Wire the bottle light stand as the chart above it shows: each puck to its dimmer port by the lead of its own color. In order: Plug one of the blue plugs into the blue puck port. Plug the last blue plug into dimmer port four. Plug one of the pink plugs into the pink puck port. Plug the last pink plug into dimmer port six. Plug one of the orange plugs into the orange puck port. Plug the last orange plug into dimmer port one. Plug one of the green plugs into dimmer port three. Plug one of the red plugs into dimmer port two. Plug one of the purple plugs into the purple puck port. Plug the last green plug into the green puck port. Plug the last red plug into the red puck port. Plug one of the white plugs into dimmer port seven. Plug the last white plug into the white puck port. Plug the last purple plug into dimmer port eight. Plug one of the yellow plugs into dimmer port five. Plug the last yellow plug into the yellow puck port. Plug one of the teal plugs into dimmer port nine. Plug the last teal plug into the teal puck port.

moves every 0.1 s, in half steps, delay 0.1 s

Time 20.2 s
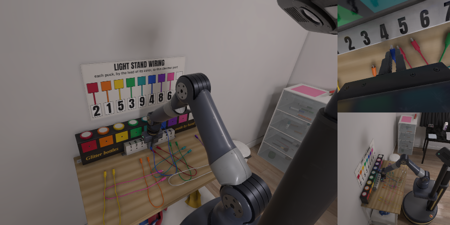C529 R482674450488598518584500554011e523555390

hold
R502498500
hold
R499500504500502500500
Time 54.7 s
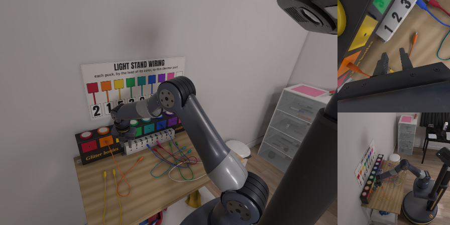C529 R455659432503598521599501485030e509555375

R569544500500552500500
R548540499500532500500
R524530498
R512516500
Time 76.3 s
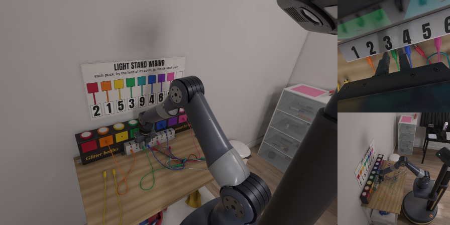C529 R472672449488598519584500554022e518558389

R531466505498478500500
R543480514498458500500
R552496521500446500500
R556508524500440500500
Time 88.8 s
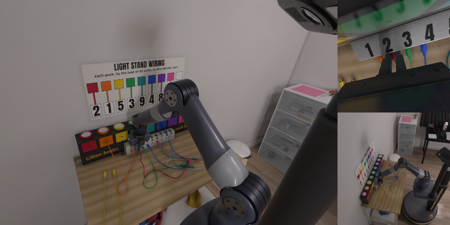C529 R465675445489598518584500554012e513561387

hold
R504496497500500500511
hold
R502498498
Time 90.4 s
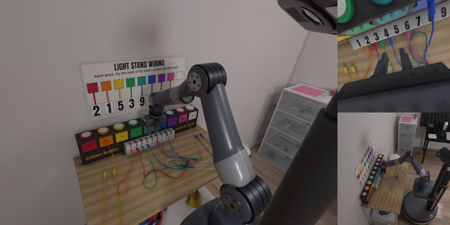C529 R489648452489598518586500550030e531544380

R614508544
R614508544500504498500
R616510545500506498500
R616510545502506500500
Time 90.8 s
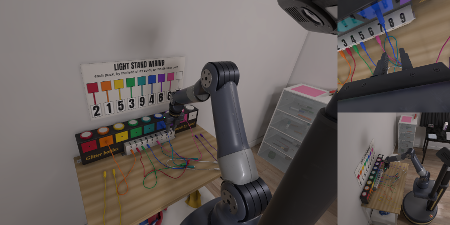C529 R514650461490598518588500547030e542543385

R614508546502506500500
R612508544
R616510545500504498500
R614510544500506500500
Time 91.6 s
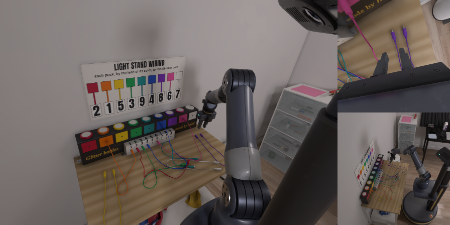C529 R563656482491598518591501541030e564551398

R521558558500504500500
R495556547
R485546533
R487524518
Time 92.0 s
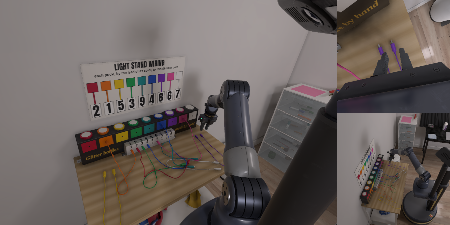C529 R568668493491598518592501539030e568565409

R493508507
R498500500502500500500
hold
hold
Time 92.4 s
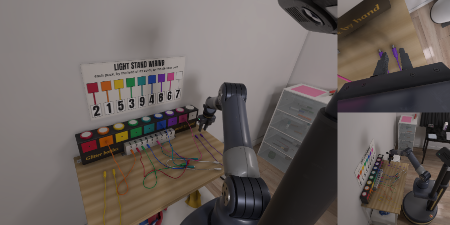C529 R567671495492598519592500539030e567569412

hold
hold
R499498496
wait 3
R502508498
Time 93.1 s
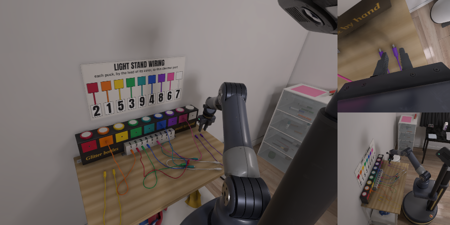C529 R567671494492598519592500539030e567568411

R503518495500498500500
R503530493500496500500
R503536493
R501534494
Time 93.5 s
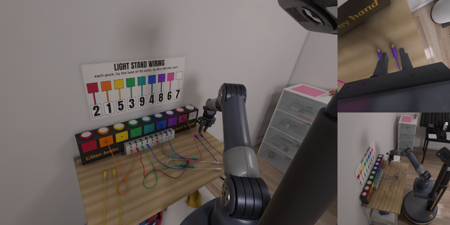C529 R567675494492598519591500540030e567570412

R501524496
R500512498
hold
R500498498
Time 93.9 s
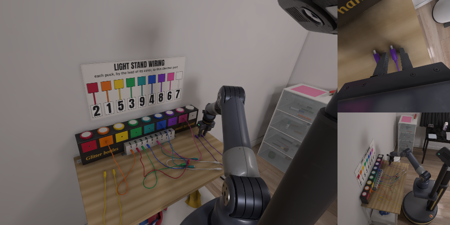C529 R567681493491598519591500541030e567573414

R502498498500498500470
hold
hold
hold
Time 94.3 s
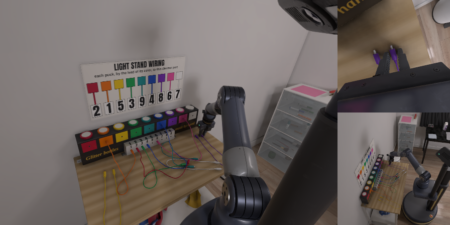C529 R567681493491598519591500541017e567573414

hold
hold
hold
hold
R501482496
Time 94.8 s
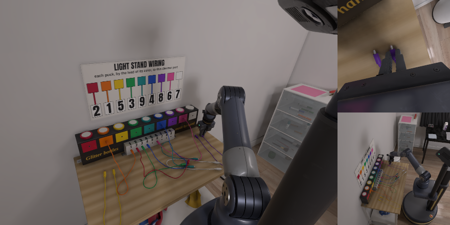C529 R567681493491598519591500541011e567573414

R503462491
R504436487
R501418482500498500500
R486414476500496500500
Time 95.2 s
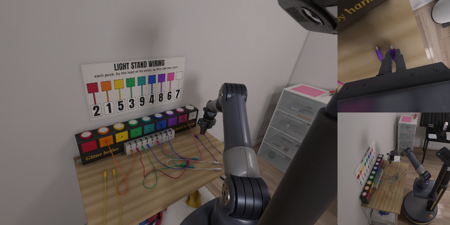C529 R568673492491598519591500541011e567568411

R468420472500494500500
R443434468500492500500
R422450463500492500500
R403466462500492500500
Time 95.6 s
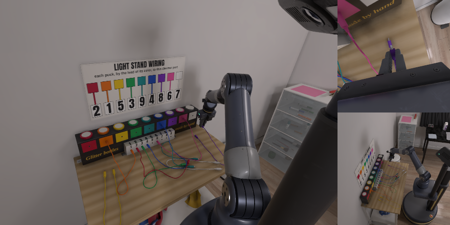C529 R561656487491598519589500545011e564556402

R393474461498492500500
R390482468498492500500
R392488480500492500500
R410502503500494502500
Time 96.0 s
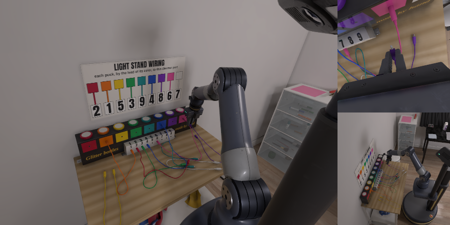C529 R537650479490598518586500551011e553550396

R425514523500496502500
R452520531
R474518528
R488508516
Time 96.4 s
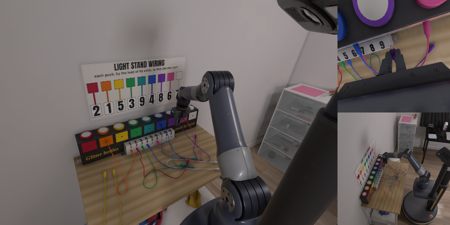C529 R521652483489598517585500553011e545555400

R499500504
hold
hold
hold
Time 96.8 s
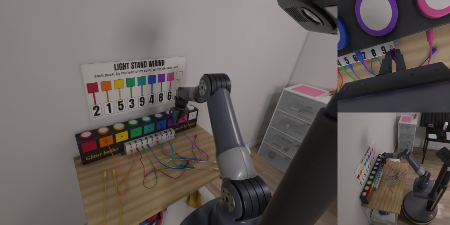C529 R520654485489598518585500553011e545557401

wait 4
R500500502
R497502507
R495502509
R493500509
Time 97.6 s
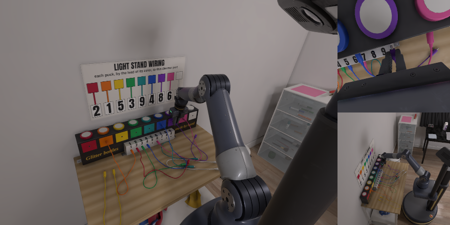C529 R519654486489598518585500553011e544558402

R493498509
R493498509
R494498511
R494498513
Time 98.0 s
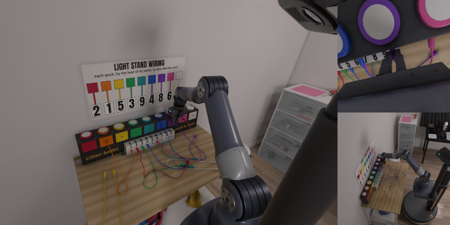C529 R518654488489598517585500553011e543560404

R492500515
R490500518
hold
hold
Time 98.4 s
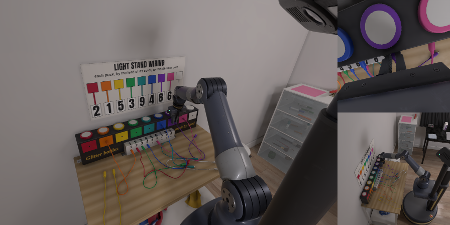C529 R517654489489598516585500553011e543562405

R499500504
R502500498
R504500497
hold
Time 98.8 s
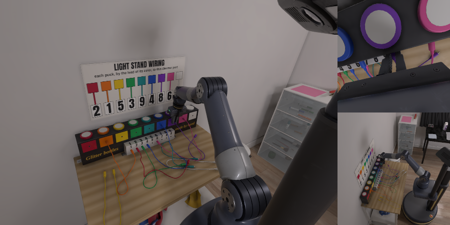C529 R517654489489598518585500553011e543562404

hold
R502498498500500500512
hold
hold
R502498498
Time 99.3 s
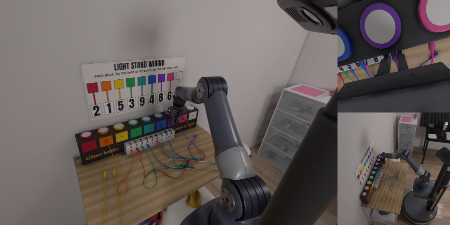C529 R517654489489598518585500553022e543561404

R501490496
R503476493
R507466481500504500495
R512470460500512500500
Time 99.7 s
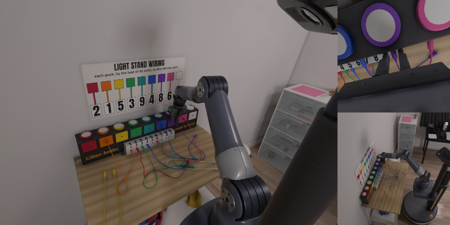C529 R517652489489598518585500553023e544560403

R515482437498530498504
R520504416496554499500
R521520412496570499500
R521526410498578498495
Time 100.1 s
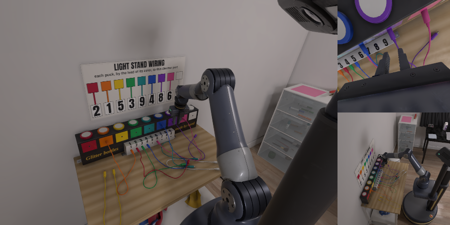C529 R520649476494598519595500532023e544550394

R518526416498580500500
R518526418496582501500
R517526423494580501500
R516528421496580501500
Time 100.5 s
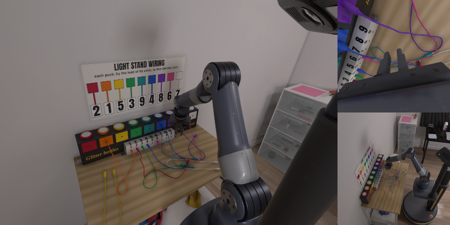C529 R524655457505598517596500472018e543543385

R516528415496584503500
R517530411496582503500
R517532411498576502500
R515532421498560502500
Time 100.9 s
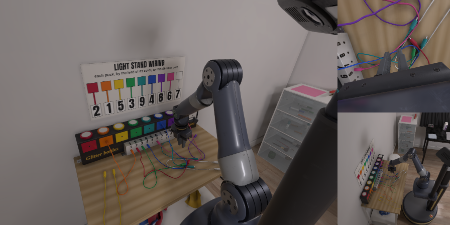C529 R528662439512599509562500421018e542540381

R513532437498542502500
R508530460498520500500
R503522481
hold
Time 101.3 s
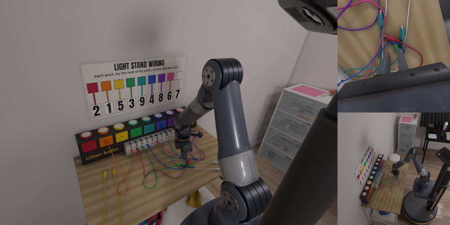C529 R530669425513599505534500406018e541540380

hold
R500500500
hold
R500504500
R498514498500496500500
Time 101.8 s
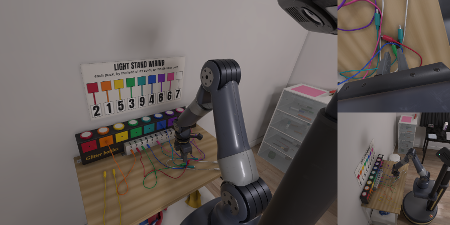C529 R530670424513599504534500406018e541541380

R497526496500494500500
R497534496502494500500
R498536498
R500530500500498500500
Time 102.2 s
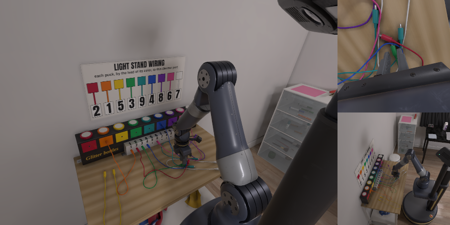C529 R529676424513599505537500407018e538543384

R502520500
hold
hold
R502504500500500502482
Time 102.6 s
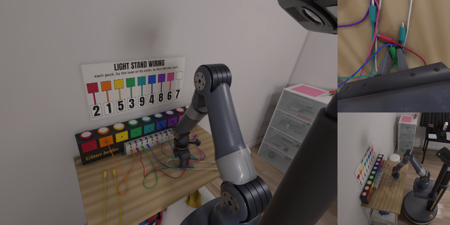C529 R529680424513599505538500407018e537546386

hold
hold
hold
hold
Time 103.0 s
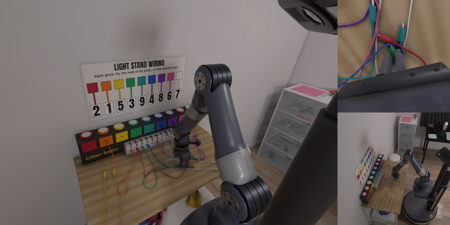C529 R529680424513599505538500407011e537546387

hold
hold
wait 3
R502486498
R501468496500498500500
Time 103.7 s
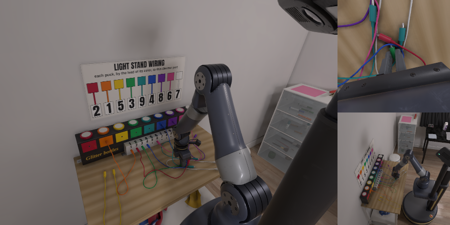C529 R529680424513599505538500408011e537546386

R493444497500488500500
R478430499500472500500
R451432509500452498500
R426440519500436498500
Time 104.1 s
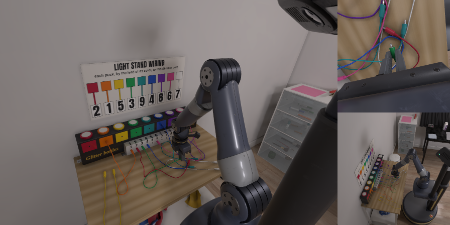C529 R525667424512599508552500414011e540540378

R413452525500424500500
R411466527500420502500
R409470528502418502500
R411472525502420500500
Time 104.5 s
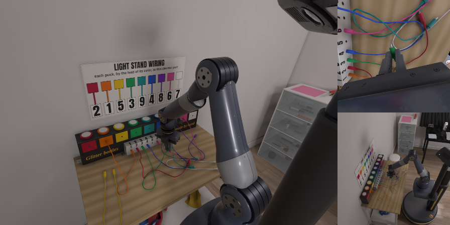C529 R506657430506599513591500458011e536538373

R411472527502418500500
R407470530500416502500
R404474535500420502500
R403482541502426502500
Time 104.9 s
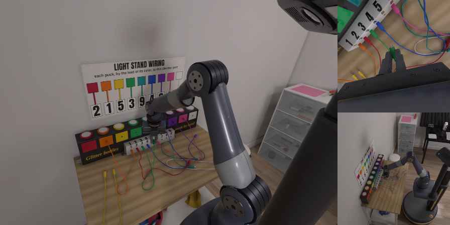C529 R486651437497599515598500518011e530541374

R412496547502442502500
R433510550500464502500
R458516543500484502500
R476516532
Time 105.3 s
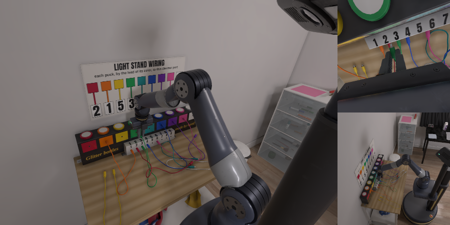C529 R468652447492599513585500553011e521550382

R492508517
hold
R502496500
hold
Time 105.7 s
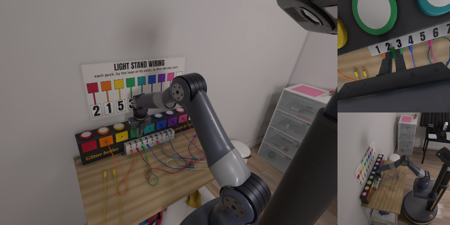C529 R466653451491599514585500553011e519554385

hold
hold
R501500504507498503500
R497502509511498506500
R495500509
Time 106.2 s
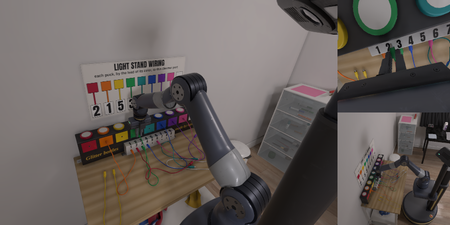C529 R466654451490598516585500553011e519554385

R493498509
R494500511
R496498511
R494498511
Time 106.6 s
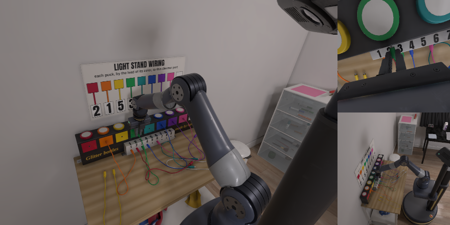C529 R464654453489598518584500554011e518555386

R492498513
R490500516
R489500518
hold
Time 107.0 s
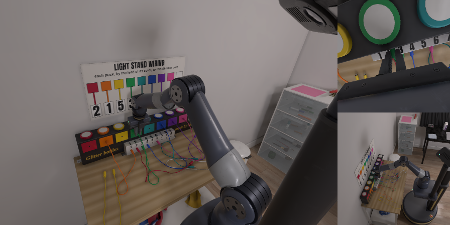C529 R463654455489598517584500554011e517557387

hold
R497500505
R502500500
R502500498
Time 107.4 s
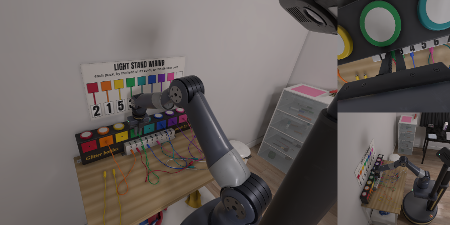C529 R463654455489598517584500554011e517557387

hold
hold
R502498498500498500512
hold
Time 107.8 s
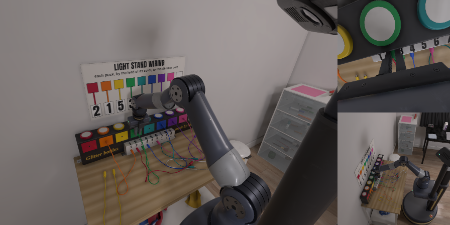C529 R463654455488598519584500554011e518556386

hold
hold
R504490497
R505476495
